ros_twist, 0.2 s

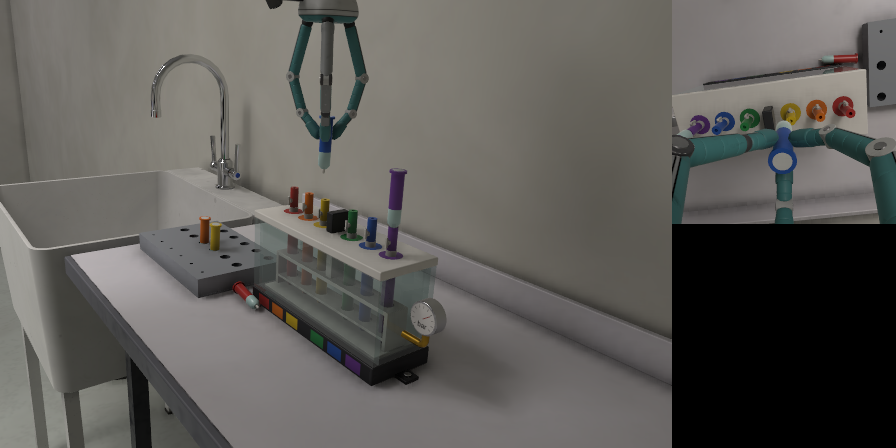R 510 -417 296, 1 -2 -100, 80 60 -1, 11, tips 0 -12 199, 9 6 199, -11 7 199. Base. Camera -109 -895 411, 77 56 -30, 60 -80 5

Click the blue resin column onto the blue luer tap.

twist: {linear: {x: -0.031, y: -0.211, z: -0.025}, angular: {x: -0.02, y: -0.04, z: -0.27}}
gripper: {position: 0.000}
thumb: {thumb_x: 0.000, thumb_y: 0.000, thumb_z: 0.000}
index: {index_x: 0.000, index_y: 0.000, index_z: 0.000}
middle: {middle_x: 0.000, middle_y: 0.000, middle_z: 0.000}
cmd_vel: {linear: {x: 0.000, y: 0.000}, angular: {z: 0.00}}
